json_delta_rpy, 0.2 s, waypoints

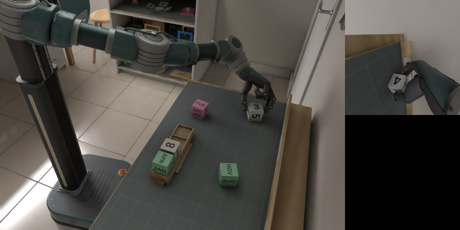R 720 19 44, 10 -68 -72, 99 15 0, 51, tips 15 11 125, 24 77 125, 7 78 126, -10 40 66, -22 39 60. Base. Camera 606 -775 658, -17 74 -66, 97 23 1

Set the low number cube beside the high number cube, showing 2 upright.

{"arm": {"position": {"x": 0.0, "y": 0.1, "z": 0.2}, "grip": 0.28, "thumb": {"thumb_x": 0.0, "thumb_y": 9.0, "thumb_z": 0.0}, "index": {"index_x": 0.0, "index_y": -5.0, "index_z": 0.0}, "middle": {"middle_x": 0.0, "middle_y": -5.0, "middle_z": 0.0}, "ring": {"ring_x": 0.0, "ring_y": 0.1, "ring_z": -0.2}, "little": {"little_x": 0.2, "little_y": 0.0, "little_z": 0.0}}, "base": {"forward": 0.0, "left": -0.1, "turn_left": 0.0}}
